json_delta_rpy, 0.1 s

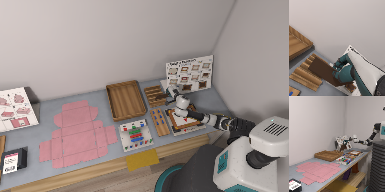R 431 -487 175, 23 -34 -91, 55 -73 42, 0, tips 15 39 124, 24 53 125, 5 53 125, -9 40 59, -21 40 54. Base. Camera 385 362 1292, 15 -55 -82, -94 -34 6

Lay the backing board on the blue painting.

{"arm": {"position": {"x": -24.1, "y": 10.3, "z": -4.0}, "rotation": {"roll": -2.2, "pitch": -1.5, "yaw": 0.0}}}
